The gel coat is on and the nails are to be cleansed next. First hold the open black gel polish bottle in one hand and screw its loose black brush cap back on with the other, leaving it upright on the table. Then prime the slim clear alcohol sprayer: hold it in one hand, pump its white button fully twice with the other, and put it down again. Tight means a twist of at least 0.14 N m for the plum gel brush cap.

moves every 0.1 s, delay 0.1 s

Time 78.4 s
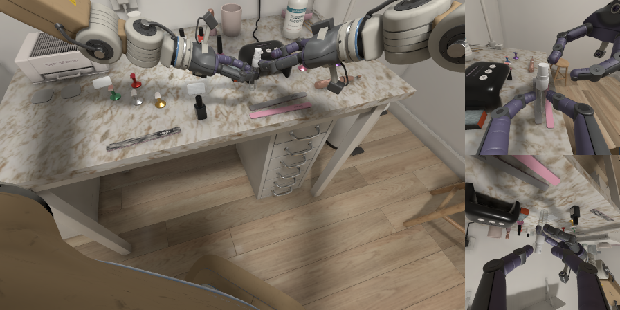C554 R519564358433550555437500423030t500476646i500522647e587524265 L510576363592537517524485404013t500513646i500483646e415510326

L502498497503501499500t500497499i500506498
hold
hold
Lt500495498
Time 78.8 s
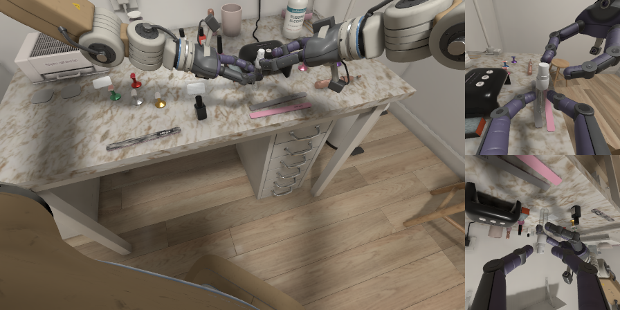C554 R519564358433550555437500423030t500476646i500522647e587524265 L511576362592535517522488403015t500514646i500483646e416510327

hold
hold
L500499500
R500499498
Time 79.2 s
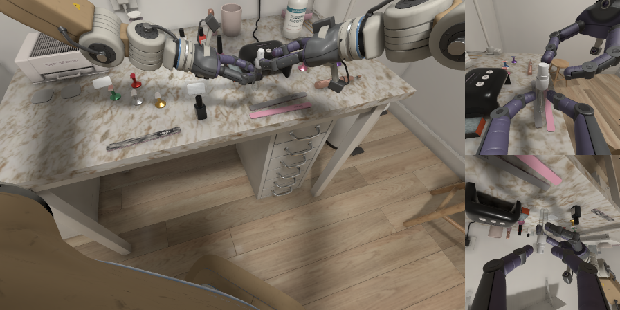C554 R519564358433550555437500423030t500476646i500522647e587524265 L511576362592535517522488403015t500514646i500483646e416510327

L500498500
L500498499
hold
hold
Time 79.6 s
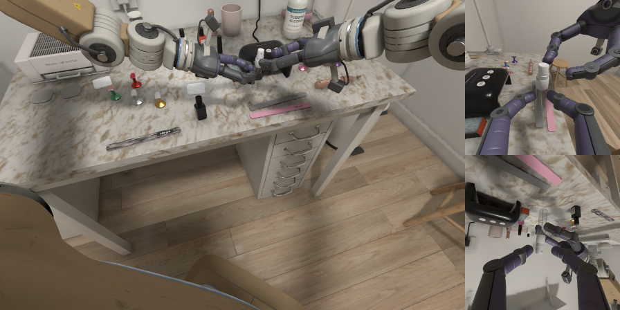C554 R519564358433550555437500423030t500476646i500522647e587524265 L511576363592535517522488403015t500514646i500483646e416511327

R498501501t500501500i500499500
R495504503
R492507506
R491508507
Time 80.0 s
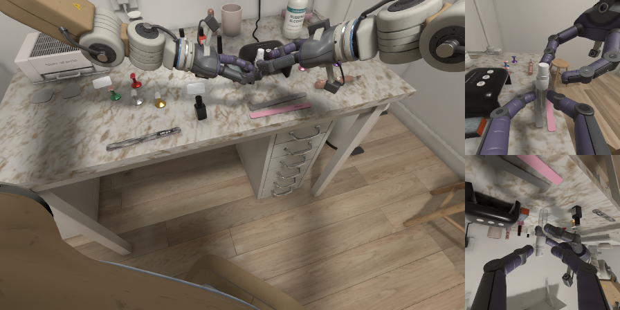C554 R517566359433550555437500423028t500477646i500522647e585525266 L511576363592535517522488403015t500514646i500483646e416511327

R492507505
R494504503
R497501502
R498500500
